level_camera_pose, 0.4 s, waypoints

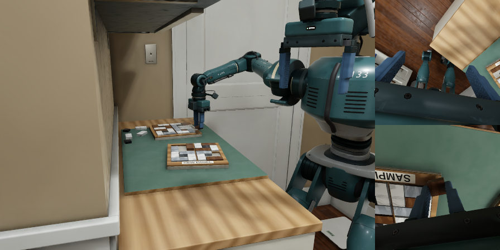R 52 327 1258, 0 100 0, 57 0 -82, 28. L 248 62 552, 0 100 0, -64 0 77, 110. Base. Camera 398, 0 25 97, 100 1 0
R513582565500600500557500418028 L562516388500600500436500577110 B500500500

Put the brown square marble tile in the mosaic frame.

R504582526500600500533500406022
